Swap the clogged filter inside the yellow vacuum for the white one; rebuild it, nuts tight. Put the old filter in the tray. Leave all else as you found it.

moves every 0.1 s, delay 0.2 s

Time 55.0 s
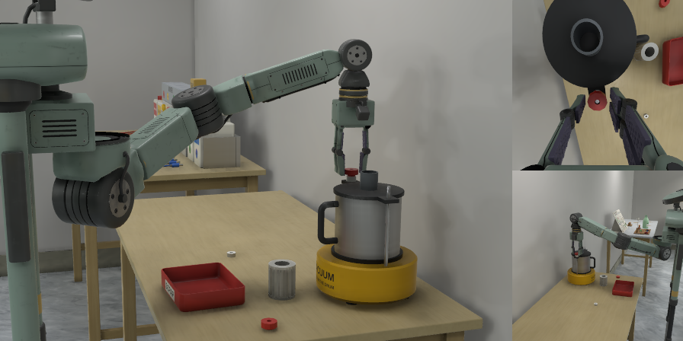C510 R553568657500600500400500494040e468537646

R501500499500539500500
R500500499500514500500
R500500500500480500500
R500500500500453500500
R500500500500440500500
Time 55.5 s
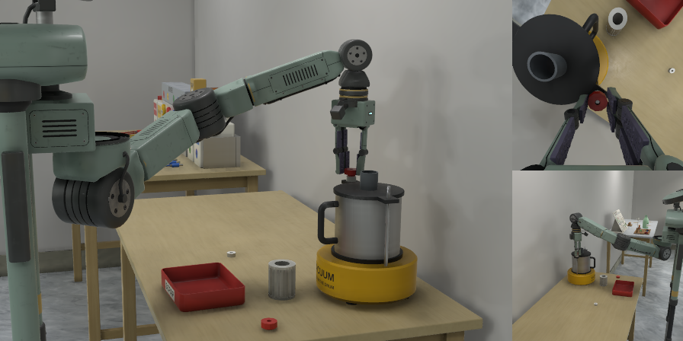C510 R553569657500600500416500555031e469539646

R500500500500438500500
R500500500500437500500
R500500500500436500500
R500500500500437500500
R500500500500437500500
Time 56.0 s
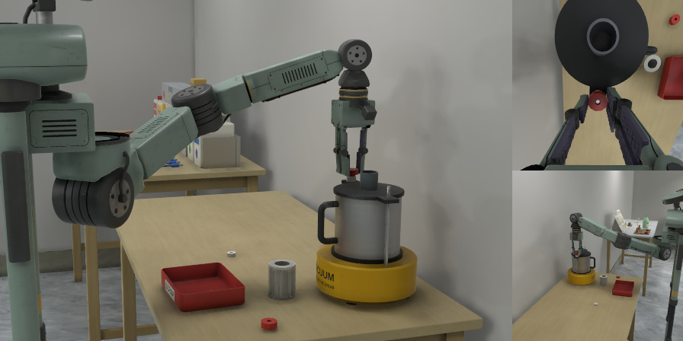C510 R553569657500600500411500454030e468537646

R500500500500436500500
R500500499500436500500
R500500499500437500500
R500500499500436500500
R500500500500436500500
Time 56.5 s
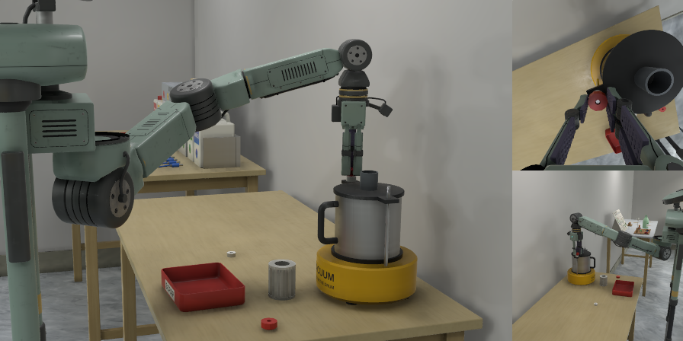C510 R553569657500600500502500400029e467534645

R500500500500437500500
R500500500500437500500
R501500500500437500500
R501500500500438500500
R501500500500438500500
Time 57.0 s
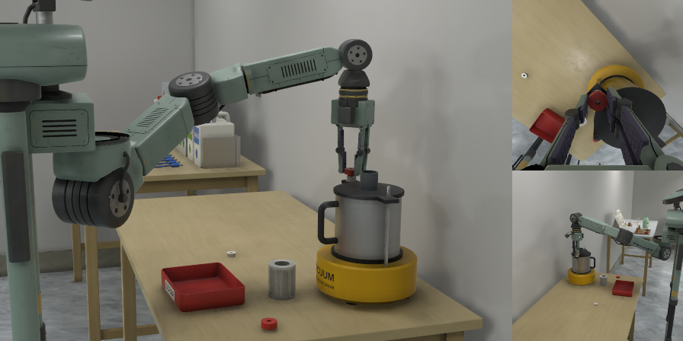C510 R553568657500600500591500459029e466530644

R500500500500437500500
R500500500500437500500
R500500500500437500500
R500500500500440500500e500494498
R500500500500462501500
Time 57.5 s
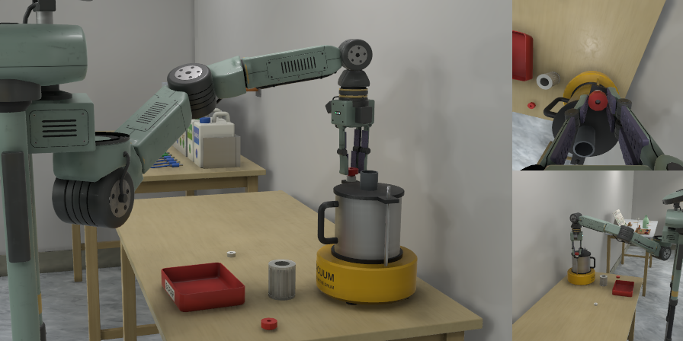C510 R553568657500600500577500564029e465526642

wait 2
R500500500500500500500
hold
R500500500500501500511
R500500500500506500500
R500500500500514500500
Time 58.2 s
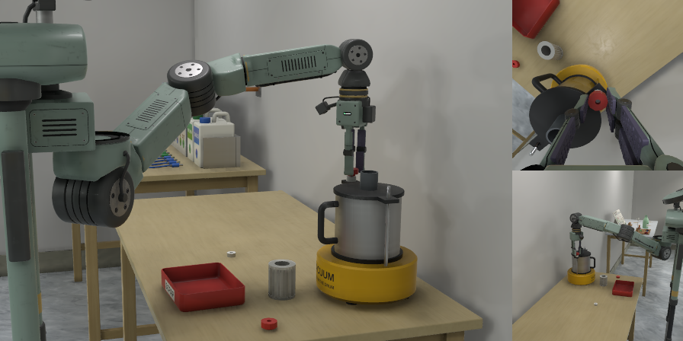C510 R553568657500600500541500591029e465524641

R500500500500532500500
R500500500500549500500
R500500501500559500500
R500500500500561500500
R500500500500560500500
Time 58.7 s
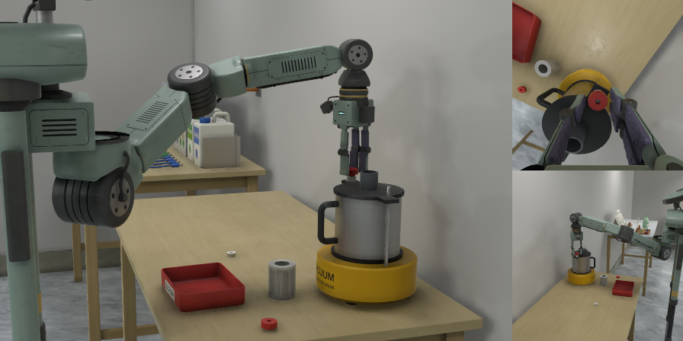C510 R553568657500600500575500566040e466526642

R500500500500561500500
R500500500500561500500
R500500500500562500500
R500500500500562500500
R500500500500561500500
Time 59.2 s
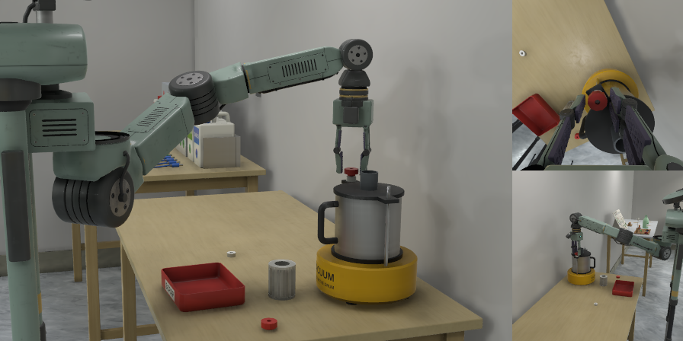C510 R553568657500600500594500465040e467530644

R500500500500561500500
R500500500500561500500
R500501500500562500500
R500500500500562500500
R500500500500561500500
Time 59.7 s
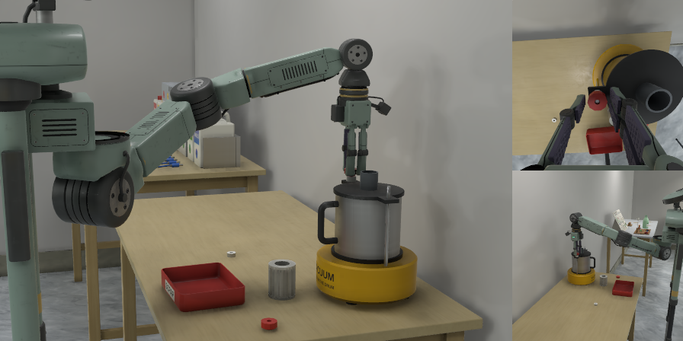C510 R553568657500600500512500401040e467534645

R500500500500561500500
R500500500499561500500
R500500500500561500500
R500500500500561500500
R500500500500560500500
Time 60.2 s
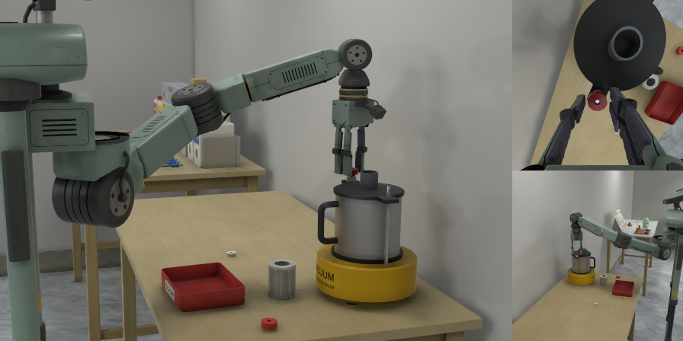C510 R553568657500600500418500443040e468536646

R500500500500560500500
R500500500500557500484
R500500499500539500500
R500500499500514500500e499495499
R500500500500481500500
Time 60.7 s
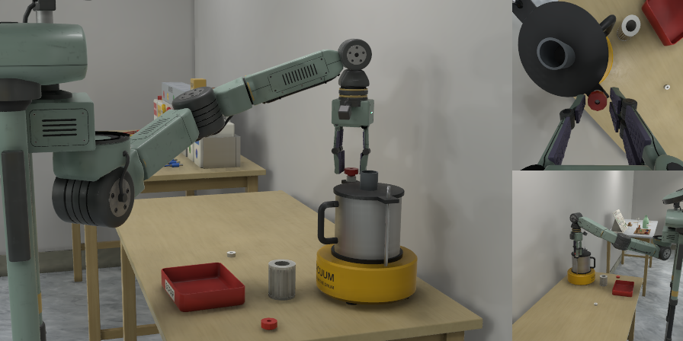C510 R553568657500600500414500552039e469539647

R500500501500454500500e497489497
R500500501500440500500
R500500501500436500500
R500500500500436500500
R499500500500437500500
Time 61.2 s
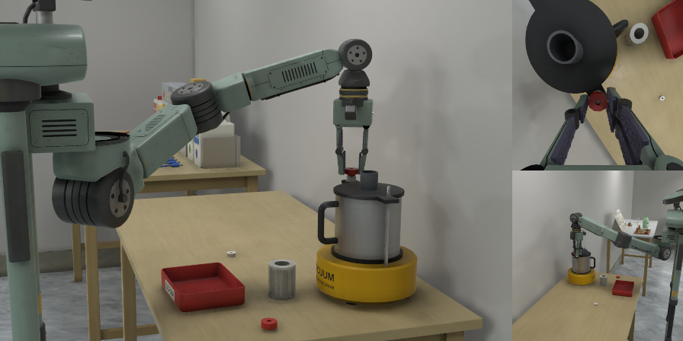C510 R553568656500600500400500509030e468535646

R499500500500437500500
R499500500500437501500
R499500500500437501500e501498499
R499500500500437500500
R499500499500438500500
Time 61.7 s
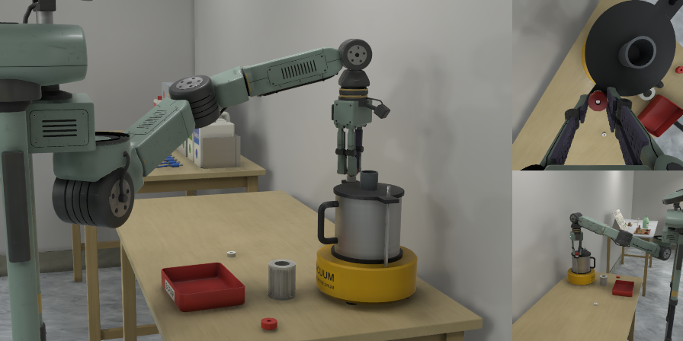C510 R553568657500600500450500414030e467532645

R499500499500437500500
R500500499500436500500
R500500499500438500500
R500499499500438500500
R500499499499437500500
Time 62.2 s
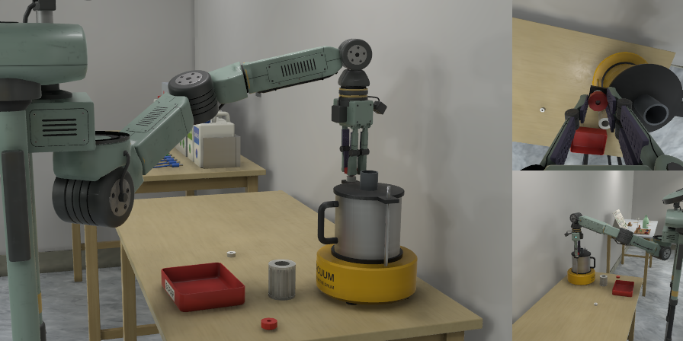C510 R553568657500600500556500417029e466529644

R500499499500437500500
R501499499500436500500
R501498499500436500500e501497498
R501498499500437500500e502504501
R501497500500437500500
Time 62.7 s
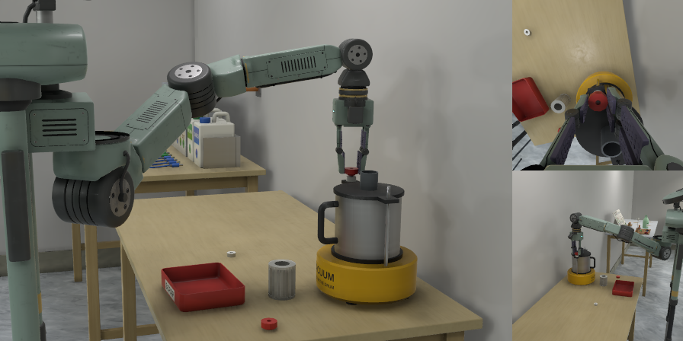C510 R553568657500600500599500514029e465525642

R500498500500442500500
R500499500500463500500
R500500500500485500500
R500500500500497500500
hold
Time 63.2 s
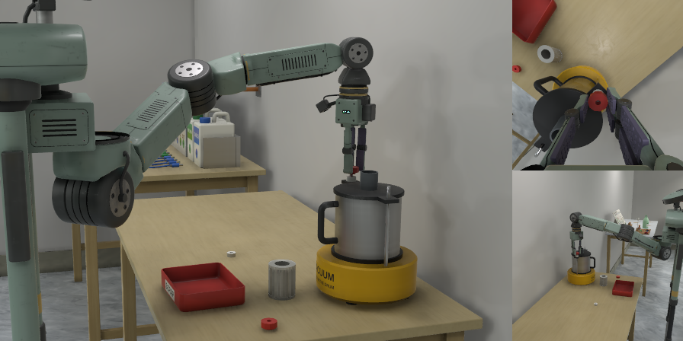C510 R553567657500600500543500590029e466524641

hold
R500494500
R500486500500503500500
R499479501500514500500
R496477501500527500500
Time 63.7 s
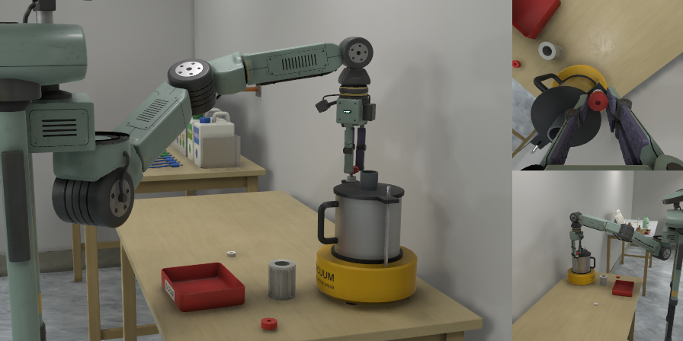C510 R553567657500600500541500591029e466524641

R488485503500536500500
R479496506500541500500
R473511508500547500500
R471521508499553500500
R470526508499557500500
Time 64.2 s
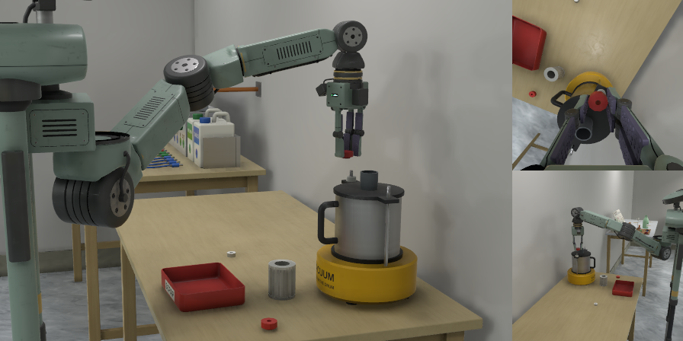C510 R548559658500600500578500562029e463522641

R470527508500558500500
R470526508500558500500
R469527508500559501500
R470527508500559501500e471527516
R470527508500559501500
